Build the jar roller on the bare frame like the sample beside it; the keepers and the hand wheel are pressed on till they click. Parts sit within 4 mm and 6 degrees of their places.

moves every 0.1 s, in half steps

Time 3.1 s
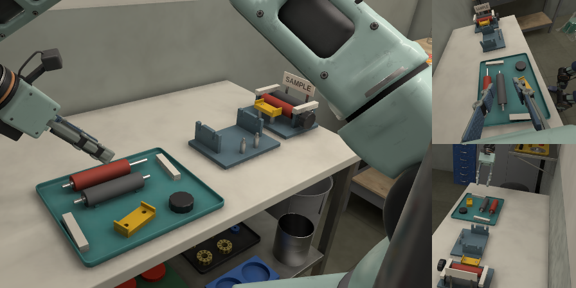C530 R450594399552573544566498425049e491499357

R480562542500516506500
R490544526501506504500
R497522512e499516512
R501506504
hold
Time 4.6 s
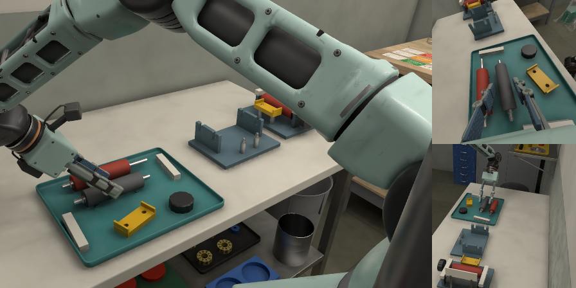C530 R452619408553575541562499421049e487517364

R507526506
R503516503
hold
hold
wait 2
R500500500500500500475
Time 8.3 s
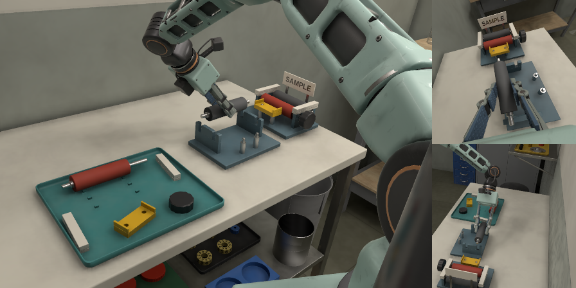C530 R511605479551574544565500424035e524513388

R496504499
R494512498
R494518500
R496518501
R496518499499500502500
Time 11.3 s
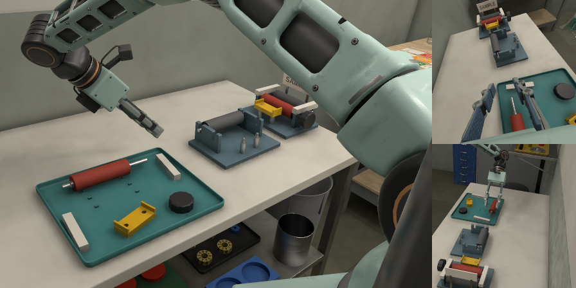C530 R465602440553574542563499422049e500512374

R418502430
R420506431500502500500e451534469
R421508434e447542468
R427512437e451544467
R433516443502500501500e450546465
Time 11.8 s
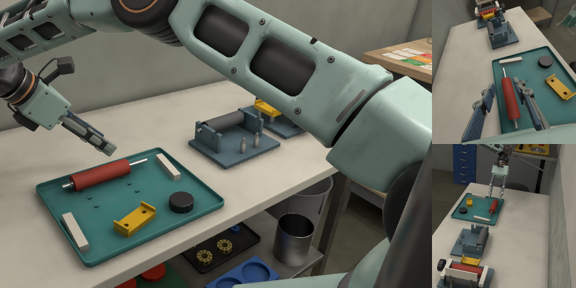C530 R444604422553574541562499422049e486522365

R455522460
R477522479500500500500
R492514493
R498506499500500500500
hold
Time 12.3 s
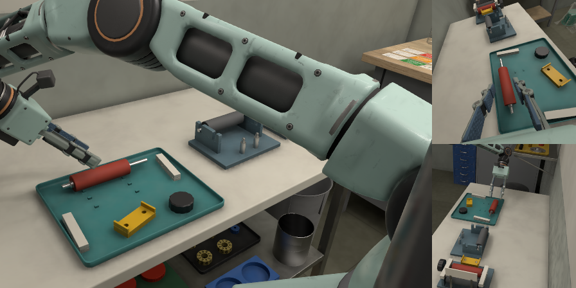C530 R439608418554574542562499421049e480528360

hold
R505514504
R512534508
R517552513
R521560514
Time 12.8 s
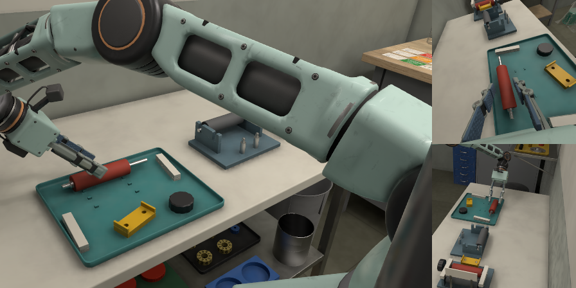C530 R442615419554573542562499421049e481531362

R516546511
R510530507
R503514503
hold
hold
R500500500500500500475
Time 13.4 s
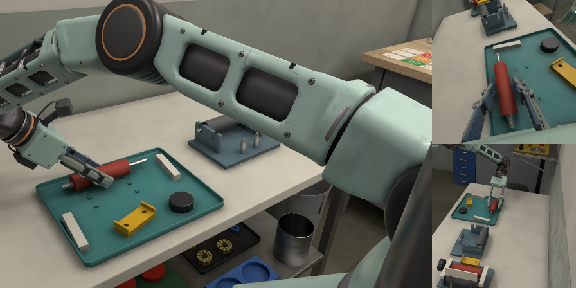C530 R444622421554573542562500421049e481534363

R500500500
hold
hold
hold
hold
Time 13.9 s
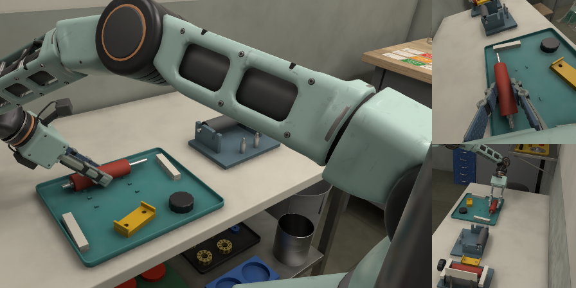C530 R444622421554573542562500421035e481534363

R500496500
R502478501
R507456504
R531440522
R558438538
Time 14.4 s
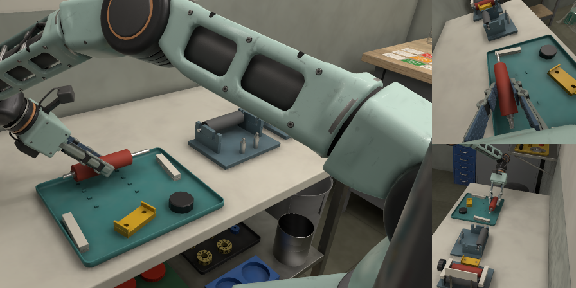C530 R447615423553573542562500422035e484526365

R575446549500500500500e560428536
R584460554
R588472557
R588476555500498500500
R590478555
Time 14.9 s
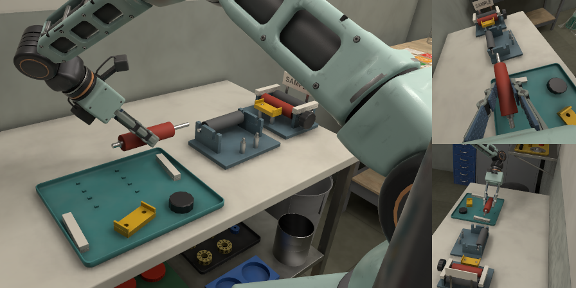C530 R469605438552574543563500422035e501509373

R590480557
R586482556e557474521
R588482557501498498500e559476519
R590484555
R592486556
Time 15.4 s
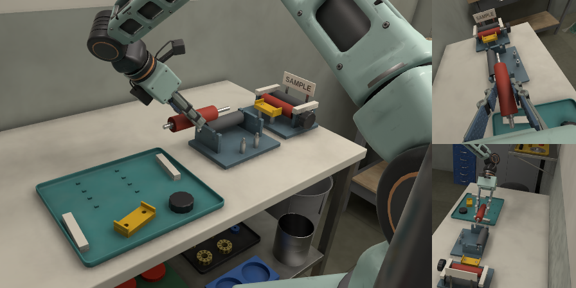C530 R494600453552574543564500423035e517501379

R588490557
R586496556500498500500
R581512551
R569526543
R542532527
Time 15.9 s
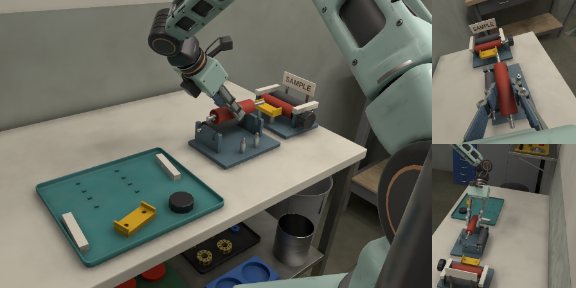C530 R515601467551574544565500424035e528501383

R518532511
R502516501
R498504499
hold
hold
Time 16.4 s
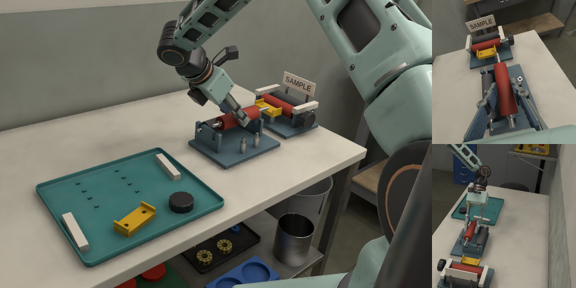C530 R519607470552574544565500424035e528503384

R501504498
R501510498502498499500
R501516498e502508507
R501518498e504512507
R501518498e498512506
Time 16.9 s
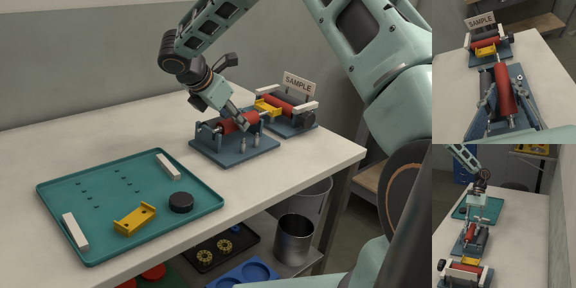C530 R520611469552573545565501424035e528505386

R499518498e496512505
R498516499e496510505
R500518500e494512505
R500514500
R501510498
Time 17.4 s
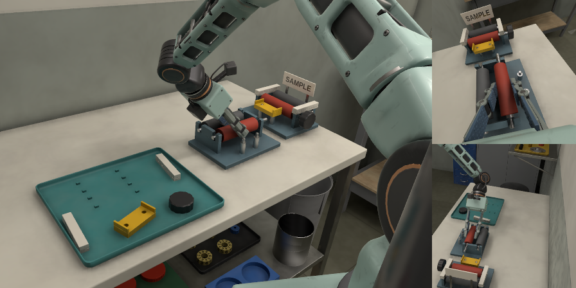C530 R519615469552573545565501424035e527508387

R501504498
R500502500
hold
hold
R500502500499500502510
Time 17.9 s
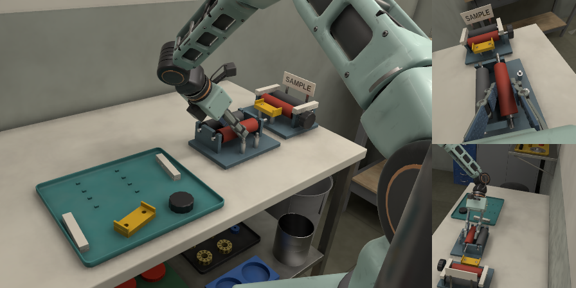C530 R519616469552573545565501424035e527509387

R500502500498500501506
hold
hold
R500496500
R495480494
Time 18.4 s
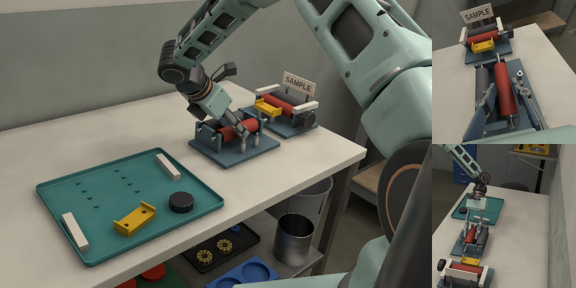C530 R519616469552573544565500424041e527509387

R487462486
R470450468500494500500
R456446450500488500500
R448460435499480502500
R445476430497472503500
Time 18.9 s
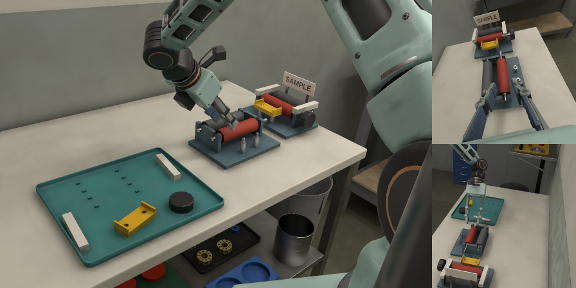C530 R511604459546574549572501431041e527495379

R445488430495468503500
R445492432496466501500
R447496432496466501500
R449496433495466503500e507466469
R447498432495464503500e508468471
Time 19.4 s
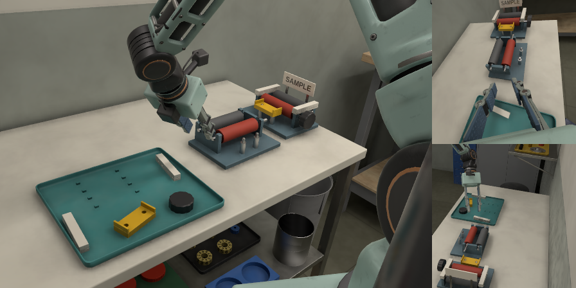C530 R495601438525576560592501461041e527483368

R449498433496464501500
R449498433496466501500
R449500433494466500500
R449500433494466500500
R449498431496466501500
